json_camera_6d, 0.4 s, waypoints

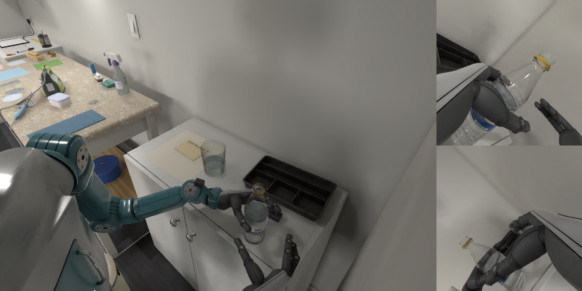R 105 220 555, -3 -60 80, 100 -5 0, 96, tips 15 -12 123, 21 106 124, 4 106 125. L 116 192 641, 52 50 -69, -85 34 -40, 84, tips 15 3 124, 21 -96 126, 4 -97 125. Camera 655, -3 -80 -60
{"right": {"position": [0.105, 0.220, 0.555], "rotation": [-0.036, -0.799, -0.601, 0.999, -0.047, 0.002], "gripper": 0.096, "thumb": [0.015, -0.012, 0.123], "index": [0.021, 0.106, 0.124], "middle": [0.004, 0.106, 0.125]}, "left": {"position": [0.116, 0.192, 0.641], "rotation": [-0.035, -0.797, -0.603, -0.851, 0.340, -0.400], "gripper": 0.084, "thumb": [0.015, 0.003, 0.124], "index": [0.021, -0.096, 0.126], "middle": [0.004, -0.097, 0.125]}}

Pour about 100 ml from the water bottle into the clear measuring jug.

{"right": {"position": [0.104, 0.220, 0.555], "rotation": [-0.036, -0.799, -0.601, 0.999, -0.047, 0.003], "gripper": 0.096, "thumb": [0.015, -0.012, 0.123], "index": [0.021, 0.106, 0.124], "middle": [0.004, 0.106, 0.125]}, "left": {"position": [0.119, 0.195, 0.638], "rotation": [-0.033, -0.795, -0.606, -0.851, 0.340, -0.400], "gripper": 0.083, "thumb": [0.015, 0.000, 0.124], "index": [0.021, -0.094, 0.125], "middle": [0.004, -0.094, 0.125]}}
